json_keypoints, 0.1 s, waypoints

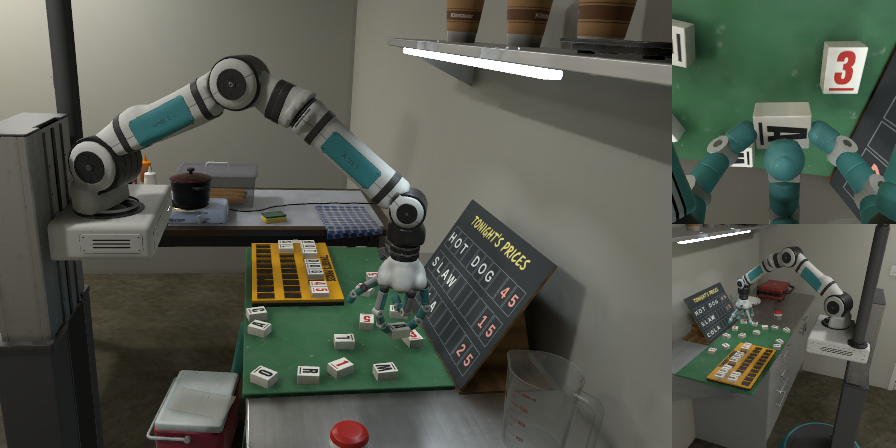R 672 -221 80, 0 0 -100, 72 -69 0, 95, tips 0 -119 127, 112 -36 129, 16 21 147, 13 -17 93, -27 -10 147. Base. Camera 365 -1251 653, 15 93 -32, 99 -14 5
{"arm": {"points": [671.5, -220.8, 200.1, 630.0, -180.8, 80.2, 713.1, -260.3, 80.0], "thumb": [0.0, -118.6, 127.3], "index": [111.5, -36.2, 129.3], "middle": [16.2, 21.1, 147.3], "ring": [12.6, -17.1, 93.1], "little": [-26.6, -10.1, 147.0]}, "base": [0.0, 0.0, 0.000]}

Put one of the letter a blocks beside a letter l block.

{"arm": {"points": [656.4, -181.0, 201.0, 620.0, -146.3, 81.0, 693.3, -215.3, 81.0], "thumb": [0.0, -118.1, 127.3], "index": [111.7, -36.4, 129.7], "middle": [6.4, 12.5, 141.7], "ring": [12.7, -16.5, 93.4], "little": [-15.7, -3.0, 141.5]}, "base": [0.6, -0.2, 0.001]}
